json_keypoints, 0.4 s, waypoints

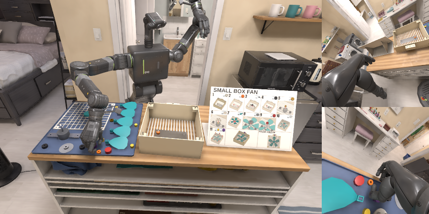R 608 -475 35, 0 0 -100, 83 -56 0, 16, tips 17 25 106, 17 69 107, 6 43 74, -10 40 66, -21 39 60. L 260 236 442, 0 0 -100, -100 0 0, 96, tips 15 12 123, 21 -106 124, 4 -106 125, -13 -107 122, -28 -104 102. Base. Camera 1235 -446 640, -76 35 -55, 40 92 3
{"right": {"points": [608.2, -475.2, 155.1, 593.2, -465.5, 35.1, 623.0, -485.5, 35.1], "thumb": [17.2, 25.1, 106.2], "index": [17.2, 68.7, 107.4], "middle": [6.3, 43.3, 74.0], "ring": [-9.7, 40.5, 66.0], "little": [-21.4, 38.8, 59.6]}, "left": {"points": [259.9, 235.6, 562.3, 201.9, 235.9, 442.3, 317.9, 235.8, 442.3], "thumb": [15.0, 12.0, 123.1], "index": [21.1, -105.7, 124.2], "middle": [4.0, -106.2, 125.3], "ring": [-12.6, -106.9, 121.5], "little": [-28.2, -104.4, 102.2]}, "base": [0.0, 0.0, 0.000]}

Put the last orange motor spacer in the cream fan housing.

{"right": {"points": [608.4, -473.7, 128.0, 593.4, -463.9, 8.0, 623.2, -484.0, 8.0], "ring": [-9.8, 40.4, 65.4], "little": [-21.2, 38.8, 59.7]}, "left": {"points": [259.9, 235.7, 562.3, 202.0, 236.0, 442.2, 318.0, 235.9, 442.3]}, "base": [0.1, -0.1, 0.000]}
